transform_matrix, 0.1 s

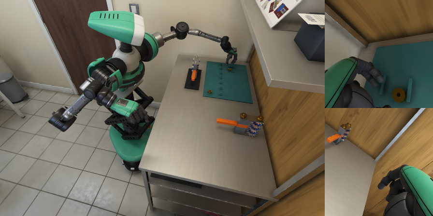R 413 -366 256, 30 9 -95, 92 25 31, 39, tips 15 10 125, 16 84 126, 7 44 74, -10 40 66, -21 39 59. L 610 639 70, 1 -2 -100, -58 -81 1, 42, tips 15 -18 124, 24 -75 125, 6 -75 125, -9 -41 66, -21 -39 60. Base. Camera 741 -727 815, -35 61 -71, 87 49 -1
right matrix: -0.260 0.919 0.295 0.413 0.966 0.246 0.085 -0.366 0.006 0.307 -0.952 0.256; gripper: 0.039; thumb: 0.015 0.010 0.125; index: 0.016 0.084 0.126; middle: 0.007 0.044 0.074; ring: -0.010 0.040 0.066; little: -0.021 0.039 0.059
left matrix: 0.814 -0.580 0.013 0.610 -0.580 -0.814 -0.016 0.639 0.020 0.005 -1.000 0.070; gripper: 0.042; thumb: 0.015 -0.018 0.124; index: 0.024 -0.075 0.125; middle: 0.006 -0.075 0.125; ring: -0.009 -0.041 0.066; little: -0.021 -0.039 0.060
base: 0.000 0.000 0.000

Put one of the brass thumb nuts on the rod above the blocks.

right gripper: 0.040
left matrix: 0.814 -0.580 0.013 0.612 -0.580 -0.814 -0.015 0.637 0.019 0.005 -1.000 0.066; thumb: 0.015 -0.019 0.124
